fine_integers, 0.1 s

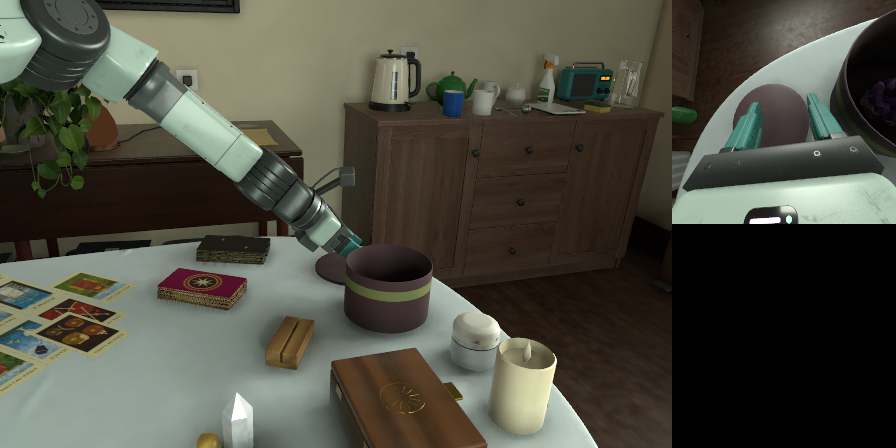R 677 278 50, 74 9 -67, 3 -100 -9, 60. Camera 371 -524 446, 29 88 -37, 95 -30 3
67663,27791,5007,-27839,91,-12332,6033

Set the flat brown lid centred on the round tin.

68004,27539,2859,-27839,86,-12355,6033
